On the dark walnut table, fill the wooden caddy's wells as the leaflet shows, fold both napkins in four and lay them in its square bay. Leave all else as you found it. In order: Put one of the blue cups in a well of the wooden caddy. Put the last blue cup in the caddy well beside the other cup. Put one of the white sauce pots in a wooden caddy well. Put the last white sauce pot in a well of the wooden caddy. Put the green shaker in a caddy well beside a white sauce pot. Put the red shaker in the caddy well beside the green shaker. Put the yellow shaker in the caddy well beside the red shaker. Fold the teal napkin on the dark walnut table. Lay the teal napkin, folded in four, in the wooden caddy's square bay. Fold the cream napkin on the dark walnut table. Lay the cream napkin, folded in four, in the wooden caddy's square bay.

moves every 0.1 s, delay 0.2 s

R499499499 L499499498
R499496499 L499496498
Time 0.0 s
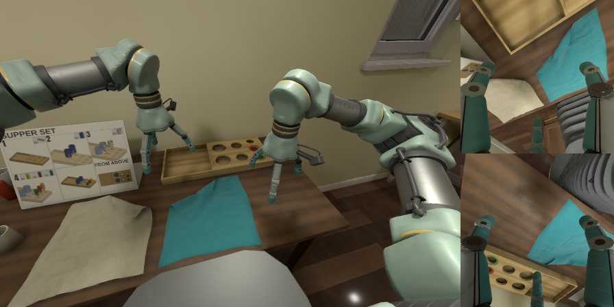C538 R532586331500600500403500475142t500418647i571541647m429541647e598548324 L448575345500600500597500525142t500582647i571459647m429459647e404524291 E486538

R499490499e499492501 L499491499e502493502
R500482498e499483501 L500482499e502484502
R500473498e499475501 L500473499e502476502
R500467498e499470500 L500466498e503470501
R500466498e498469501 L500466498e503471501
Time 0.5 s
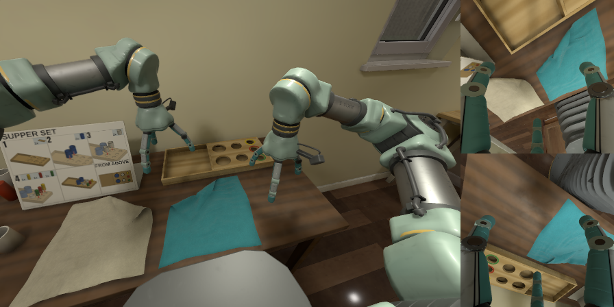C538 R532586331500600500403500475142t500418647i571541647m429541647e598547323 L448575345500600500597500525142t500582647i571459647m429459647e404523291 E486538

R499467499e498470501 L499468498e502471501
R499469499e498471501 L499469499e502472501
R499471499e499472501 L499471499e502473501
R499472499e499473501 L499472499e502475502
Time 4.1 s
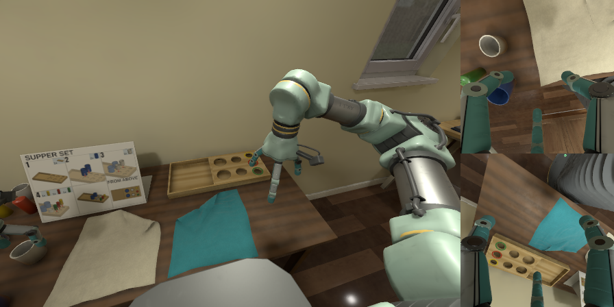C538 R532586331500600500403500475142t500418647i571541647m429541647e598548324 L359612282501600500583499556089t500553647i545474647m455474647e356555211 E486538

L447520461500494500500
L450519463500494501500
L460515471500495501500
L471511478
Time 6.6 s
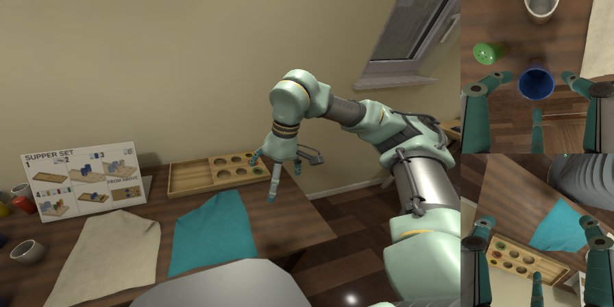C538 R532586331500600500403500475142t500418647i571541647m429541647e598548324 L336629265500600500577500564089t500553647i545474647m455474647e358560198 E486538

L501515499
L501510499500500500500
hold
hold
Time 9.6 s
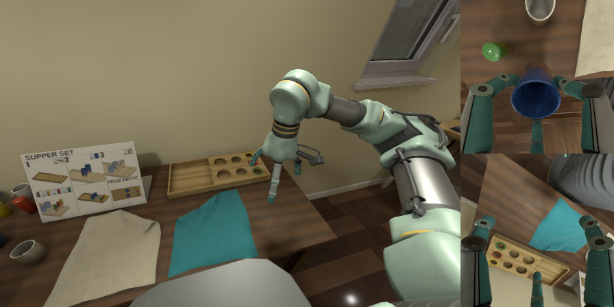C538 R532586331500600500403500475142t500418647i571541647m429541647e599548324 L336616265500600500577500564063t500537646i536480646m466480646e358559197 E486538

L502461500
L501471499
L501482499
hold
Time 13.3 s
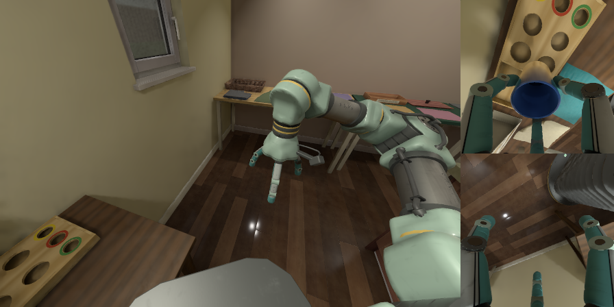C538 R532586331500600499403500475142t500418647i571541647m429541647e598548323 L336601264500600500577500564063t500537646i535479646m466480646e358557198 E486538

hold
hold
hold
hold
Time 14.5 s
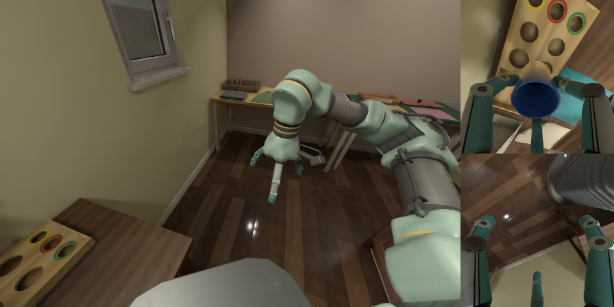C539 R535586330500600500402500478142t500418647i571541647m429541647e602548321 L337601270500600500579500561063t500537646i535479646m466480646e357557204 E488538

E619519
E641522
E653524
E655524
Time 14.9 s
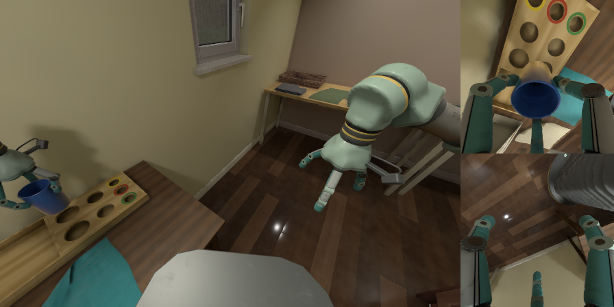C543 R577585305500600500403500523142t500418647i571541647m429541647e632547268 L372600338500600500598500520063t500537646i535479646m466480646e361555270 E514542

E647522
E630520
E604516
Li470515489 E571511
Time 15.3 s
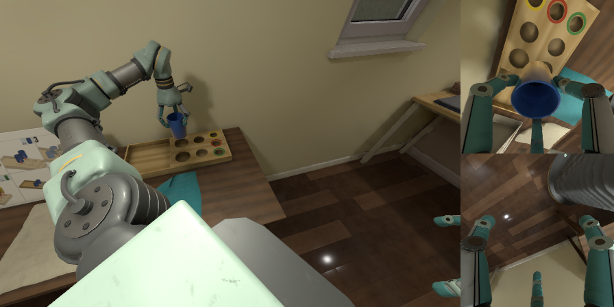C548 R607583245500600500436500577142t500418647i571541647m429541647e629545182 L464598394500600500590500457063t500537646i535479646m466480646e414553346 E551548

hold
hold
hold
hold
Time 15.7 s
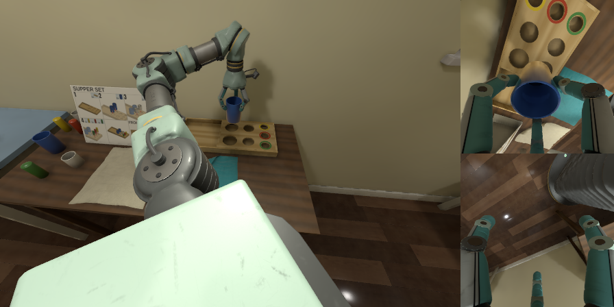C550 R608582220500600500456500590142t500418647i571541647m429541647e614544153 L504597398500600500578500437063t500537646i535479646m466480646e444553364 E565550

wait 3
L499503496
L497511494
L494524489
L491536484
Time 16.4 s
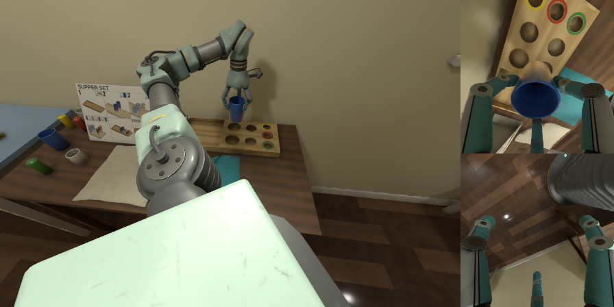C550 R608582219500600500457500590142t500418647i571541647m429541647e614544152 L505598398500600500577500436063t500537646i535479646m466480646e444553364 E565550

L489544481
L489546480
L491537483
L494526487
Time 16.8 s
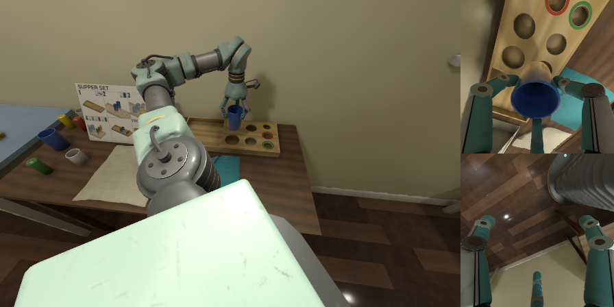C550 R608582219500600500457500590142t500418647i571541647m429541647e614544152 L502610394500600500577500436063t500537646i535479646m466480646e439555361 E565550

L497514492
hold
L499500498
hold
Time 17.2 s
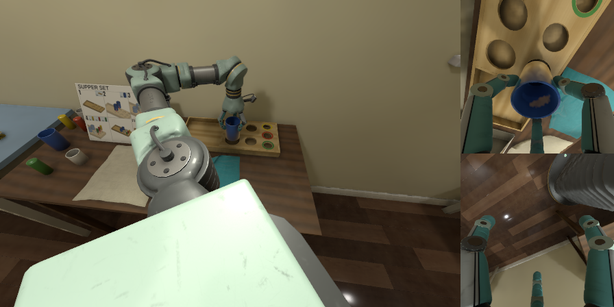C550 R608582219500600500457500590142t500418647i571541647m429541647e614544152 L501619390500600500577500437063t500537646i535479646m466480646e437556360 E565550

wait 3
L499498499
L499499498
L499501498
L499503497m529514489
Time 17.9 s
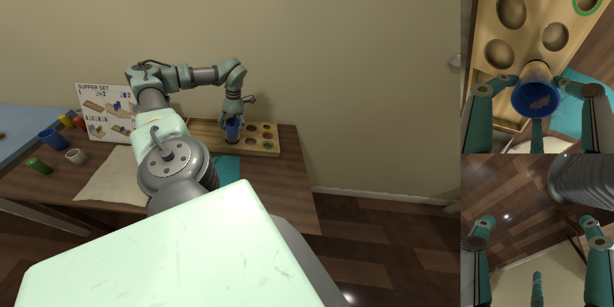C550 R608582219500600500457500590142t500418647i571541647m429541647e614544152 L501619390500600500577500436063t500537646i535479646m466480646e437556360 E565550

L499505498
L499505498
L499505498
L499505498
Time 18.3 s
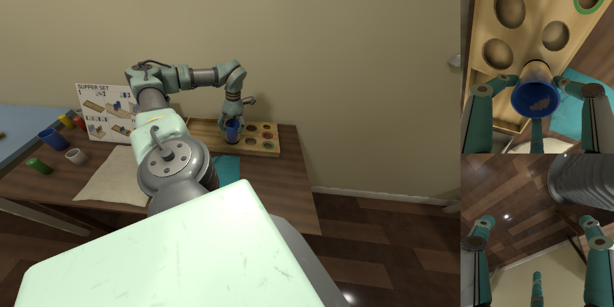C550 R608582219500600500457500590142t500418647i571541647m429541647e614544152 L500622390500600500577500436063t500537646i535479646m466479646e437556360 E565550

L499505498
L500505499
L500505499
L500505499
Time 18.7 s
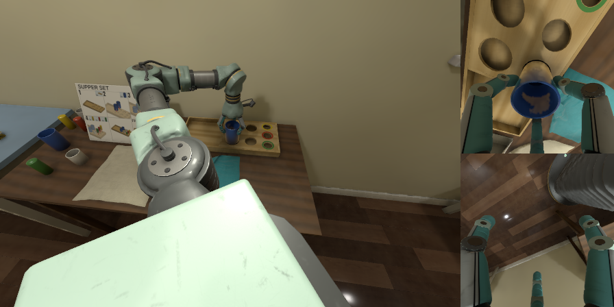C550 R608582219500600500457500590142t500418647i571541647m429541647e614544152 L500624390500600500577500436063t500537646i535479646m466479646e437556360 E565550

L499506499
L499506499
L499506499
L500505498
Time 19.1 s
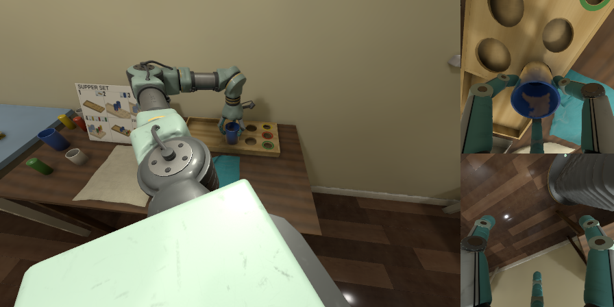C550 R608582219500600500457500590142t500418647i571541647m429541647e614544152 L500627390500600500577500436063t500537646i535479646m466479646e437556360 E565550

L500505498
L500505498
L499505499
L499504499
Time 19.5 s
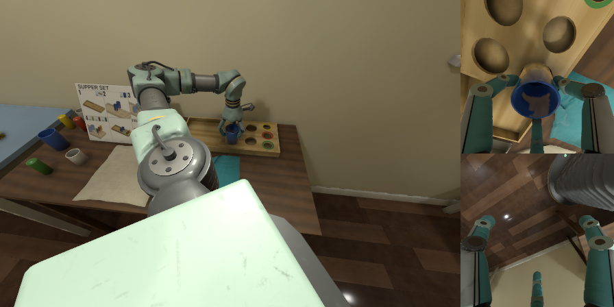C550 R608582219500600500457500590142t500418647i571541647m429541647e614544152 L500629390500600500577500436063t500537646i535479646m466479646e437556361 E565550

L499503499
L499503499
L499498499
hold
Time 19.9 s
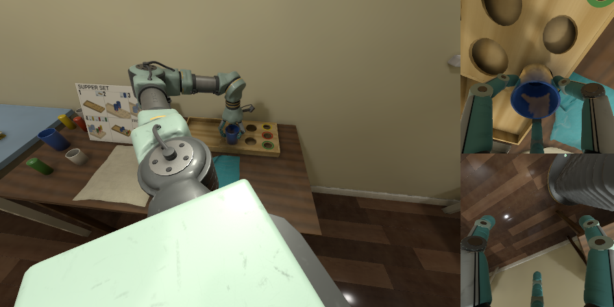C550 R608582219500600500457500590142t500418647i571541647m429541647e614544153 L501630390500600500577500436063t500537646i535479646m466479646e438556361 E565550

hold
hold
hold
hold
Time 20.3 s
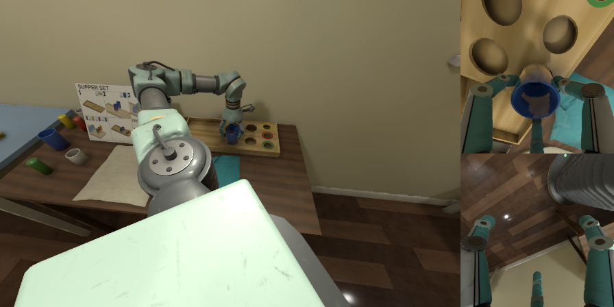C550 R608582219500600500457500590142t500418647i571541647m429541647e614544152 L500630390500600500577500436063t500537646i535479646m466479646e438556361 E565550

Lt500485496i477511493m522511493
Lt500495499i492504499m508504499
Lt500501500i501500500m499500500
Lt500502500i502499500m498499500
Lt500503500i502498500m498498500
Lt500503500i503498500m497498500
Lt500510500i506496500m493496500
Lt500508500i504498500m494498500
hold
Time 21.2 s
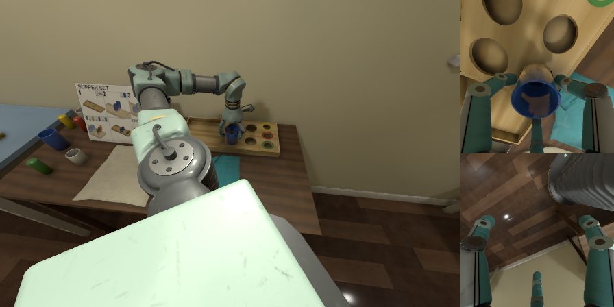C550 R608582219500600500457500590142t500418647i571541647m429541647e614544152 L500630390500600500577500436075t500543647i540476646m461477647e438556361 E565550

Lt500502500
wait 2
L500492499
L500484499
L499470498
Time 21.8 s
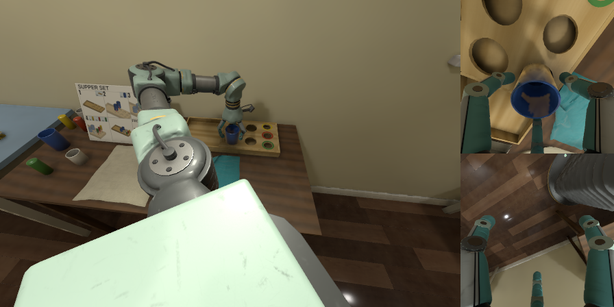C550 R608582219500600500457500590142t500418647i571541647m429541647e614544152 L500630390500600500577500436082t500549647i542475646m458476646e438556361 E565550

L499457498
L495451494
L490452489t500504500i503498500m497498500
L480465478
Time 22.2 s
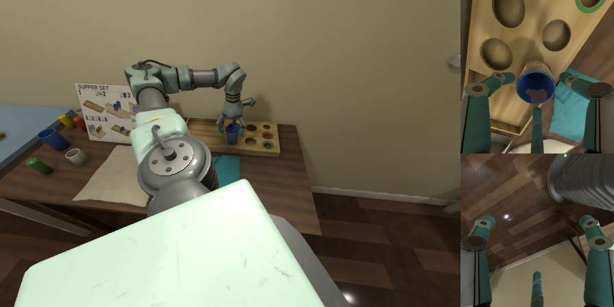C550 R608582219500600500457500590142t500418647i571541647m429541647e614544152 L500618389500600500577500436082t500549647i542475646m458476646e436555360 E565550

L472480468i503499500e473505482
L465498462t500501500
L464509460
L470514467
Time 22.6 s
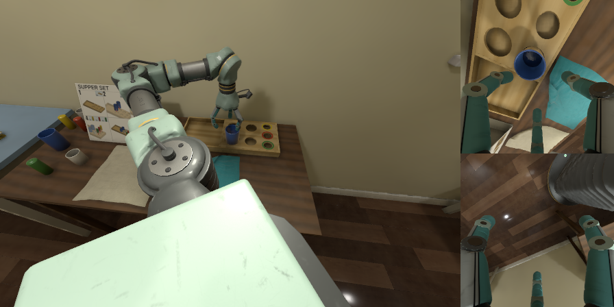C550 R608582219500600500457500590142t500418647i571541647m429541647e614544152 L491611379500600500577500436089t500553647i545474646m455474646e427556354 E565550

L478513475
L488508485
hold
L498500497
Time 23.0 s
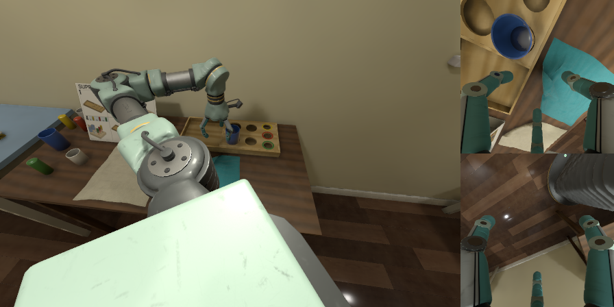C550 R608582219500600500457500590142t500418647i571541647m429541647e614544153 L485615372500600500577500436089t500553647i546474646m455474646e419557347 E565550

hold
hold
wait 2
B495503502
B487509505
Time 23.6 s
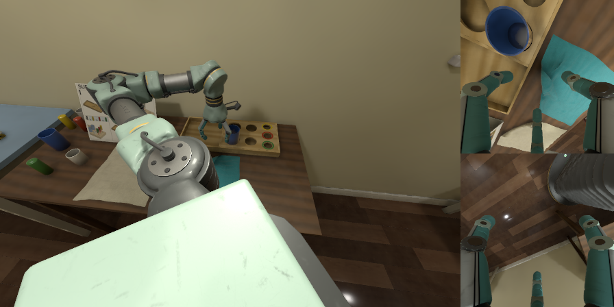C550 R608582219500600500457500590142t500418647i571541647m429541647e614544153 L484615372500600500577500436089t500553647i546474646m455474646e418557347 E565550

B477516509
B468523513
B459528517
B453532519
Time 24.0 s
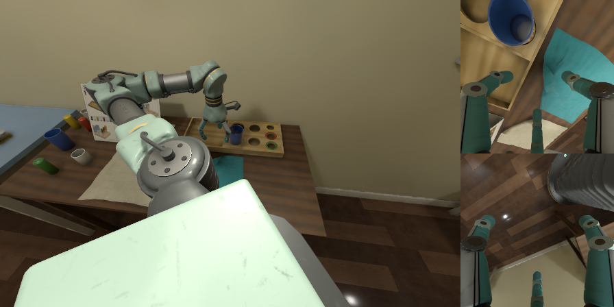C550 R607582219499600500457499590142t500418647i571541647m429541647e609544154 L483615371499600500577501436089t500553647i546474646m455474646e412557347 E565550

B449534520
B447536521
B446536522
B447536522
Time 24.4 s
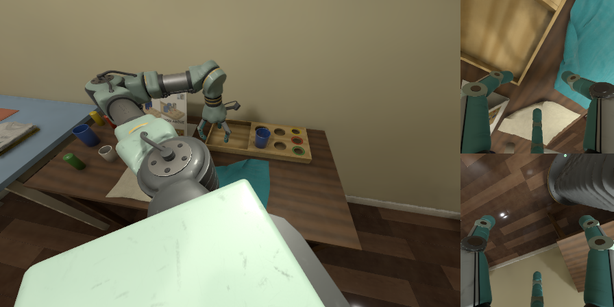C550 R608582219500600500457500590142t500418647i571541647m429541647e611544154 L484615371500600500577500436089t500553647i546474646m455474646e413557346 E565550

B449534521
B454531519
B460527516
B467523513
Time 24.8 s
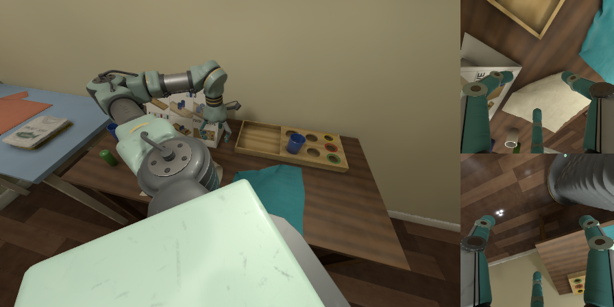C550 R609582219500600500457500590142t500418647i571541647m429541647e615544152 L485615371500600500577500436089t500553647i546474646m455474646e419557346 E565550

B475517510
B485510506
B494504503
B495505502
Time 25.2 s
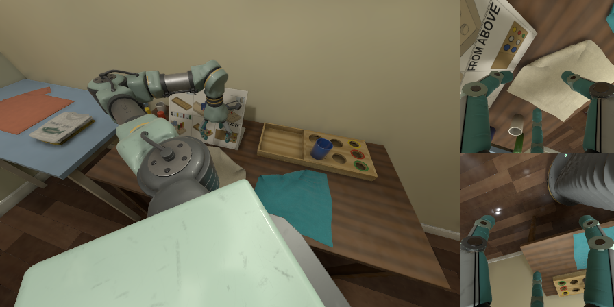C550 R609582219500600500457500590142t500418647i571541647m429541647e615544152 L485615371500600500577500436089t500553647i546474646m455474646e420557347 E565550

B489512505
B480520509
B471528514
B464535517
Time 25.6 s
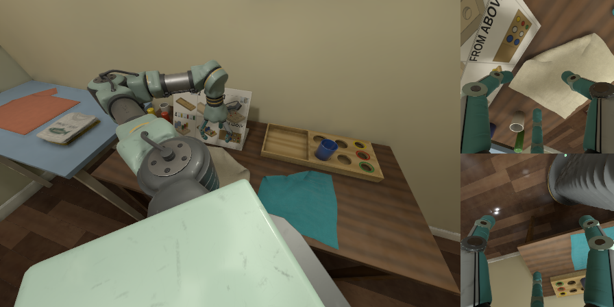C550 R608583220499600500457499590142t500418647i571541647m429541647e609544155 L483614372499600500577501436089t500553647i546474646m455474646e413557348 E565550

B458540519
B455543520
B453544521
B453545522
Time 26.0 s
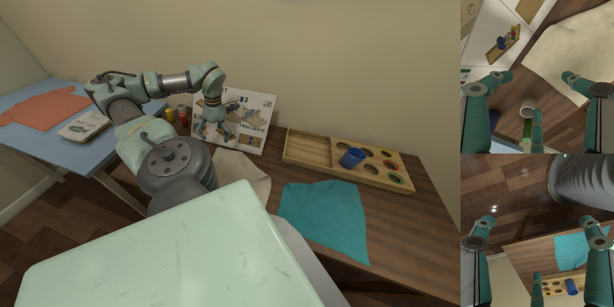C550 R608581219500600500457500590142t500418647i571541647m429541647e611544154 L483615371500600500577500437089t500553647i546474646m455474646e414557347 E565550

B454544522
B456542520
B460538518
B465533516
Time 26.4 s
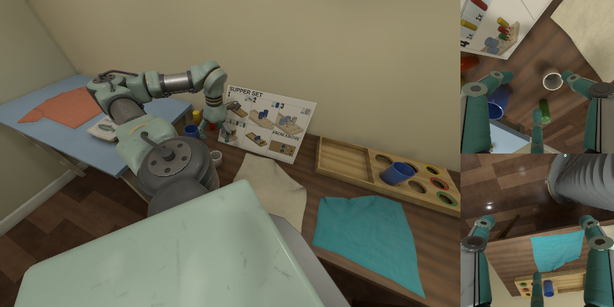C550 R608582219500600500457500590142t500418647i571541647m429541647e614544152 L484615371500600500577500436089t500553647i546474646m455474646e419557346 E565550

B472527513
B480520510
B488512506
hold
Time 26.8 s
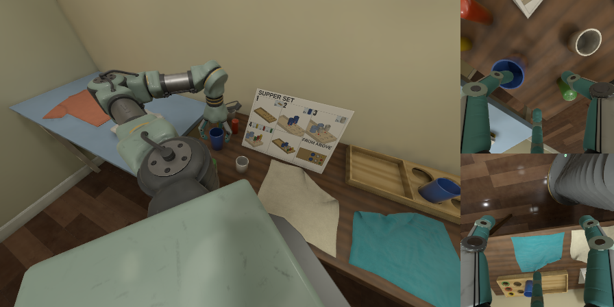C551 R609582219500600500457500590142t500418647i571541647m429541647e615544152 L485615371500600500577500436089t500553647i546474646m455474646e419557347 E565550

hold
hold
hold
hold
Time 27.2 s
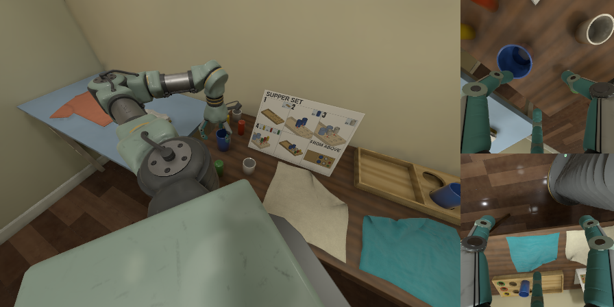C550 R609582219500600500457500590142t500418647i571541647m429541647e614544152 L485615371500600500577500436089t500553647i546474646m455474646e419557347 E565550

hold
hold
hold
hold
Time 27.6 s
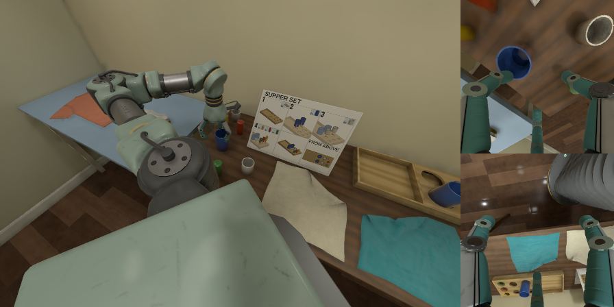C550 R608582219500600500457500590142t500418647i571541647m429541647e614544152 L484615372500600500577500436089t500553647i546474646m455474646e418557347 E565550

L502500504
L504502512
L507505524
L511507533
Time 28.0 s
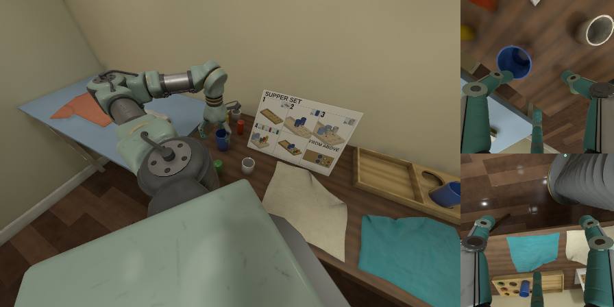C550 R608582219500600500457500590142t500418647i571541647m429541647e614544153 L484615372500600500577500436089t500553647i546474646m455474646e419557348 E565550

L511507532
L509506525
L505503514
hold
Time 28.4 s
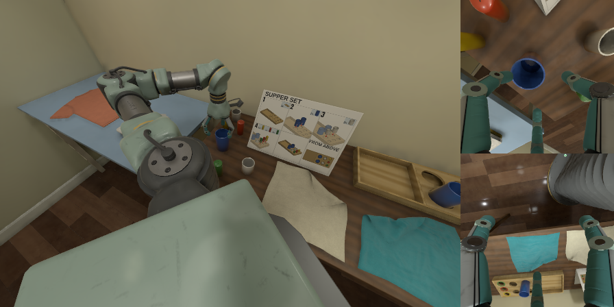C550 R608582219500600500457500590142t500418647i571541647m429541647e614544152 L488618382500600499577500437089t500553647i546474646m455474646e425556352 E565550

L500499501
hold
hold
hold
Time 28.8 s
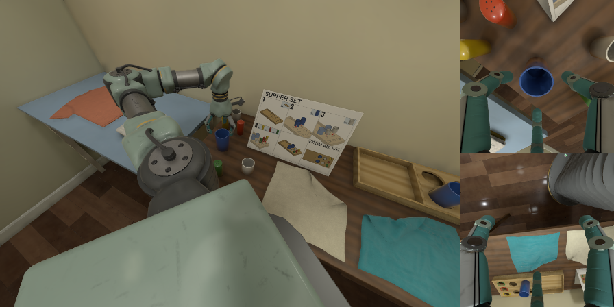C550 R608582219500600500457500590142t500418647i571541647m429541647e614544152 L488619385500600500577500436089t500553647i546474646m455474646e426556353 E565550

L500502499
L500507499
L499516499
L499523499e504506502
L499526499
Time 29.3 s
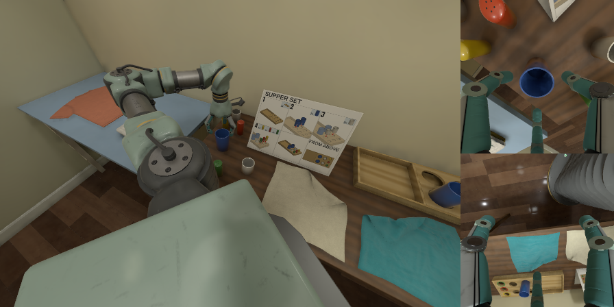C550 R608582219500600500457500590142t500418647i571541647m429541647e614544152 L488620385500600500577500436089t500553647i546474646m455474646e426556353 E565550

L500525499
L500520499
L499514498
L499507498
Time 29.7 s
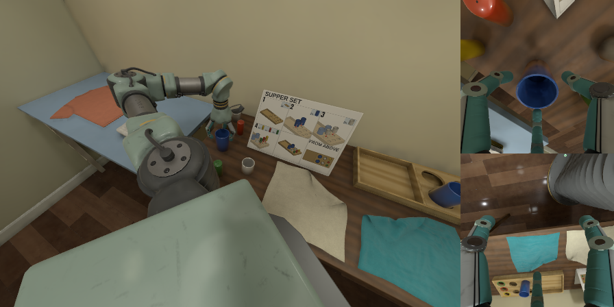C550 R608582219500600500457500590142t500418647i571541647m429541647e614544152 L488629385500600500577500436089t500553647i546474646m455474646e427558354 E565550

hold
hold
Lt500496500i496502500m504502500
Lt500495500i495502500
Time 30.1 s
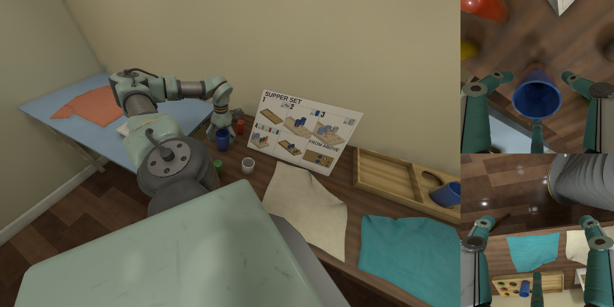C550 R608582219500600500457500590142t500418647i571541647m429541647e614544152 L488632385500600500577500436089t500553647i546474646m455474646e427558354 E565550

Lt500495500i495502500m504503500
Lt500495500i496502500m504503500
Lt500495500i496503500m504503500
Lt500495500i496503500m504502500
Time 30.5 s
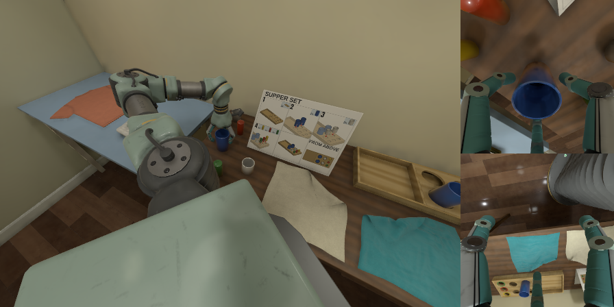C550 R608582219500600500457500590142t500418647i571541647m429541647e614544152 L488632385500600500577500436078t500547647i541476646m459477646e427558354 E565550

Lt500495500i496503500m504502500
Lt500495500i496502500m504502500
Lt500495500i496502500m504502500
Lt500495500i499500500m501500500
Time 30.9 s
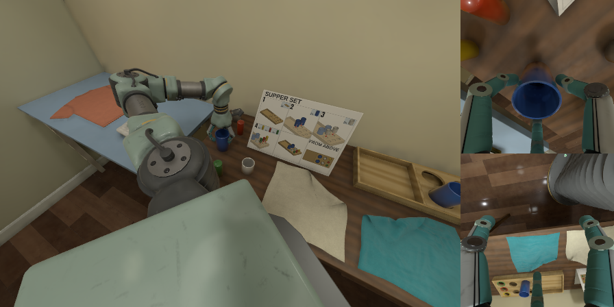C550 R608582219500600500457500590142t500418647i571541647m429541647e614544152 L488632385500600500577500436068t500541647i537479647m463479647e427558354 E565550

Lt500493498i490506498m510506498
Lt500485495i479512493m521512493
Lt500478492i471517488m529517488
L500495499t500478493m528516489
L500491499i472516489
L500484499
L499478499
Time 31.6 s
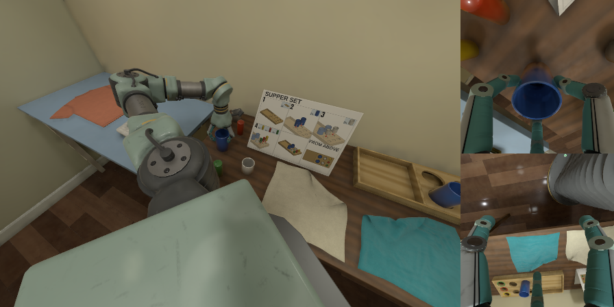C550 R608582219500600500457500590142t500418647i571541647m429541647e614544152 L488632385500600500577500436063t500538646i534480646m466480646e427558354 E565550

L499476499
L499478499
L500485499
L500491498
